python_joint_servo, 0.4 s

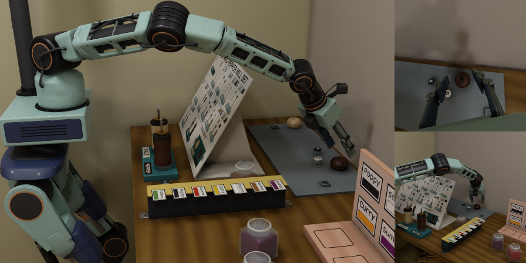R joints 37 72 42 58 -22 32 -37, 803 -145 81, 55 22 -81, 39 -92 1, 67. Torso joints 374. Base. Camera 235 -1287 599, 13 92 -36, 99 -14 -1
arm.servo_j([0.649, 1.254, 0.734, 1.013, -0.391, 0.556, -0.643])
arm.gripper.move(0.067)
torso.move(0.374)
base.move(0.000, 0.000, 0.000)

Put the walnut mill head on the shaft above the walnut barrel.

arm.servo_j([0.646, 1.278, 0.729, 1.005, -0.395, 0.538, -0.651])
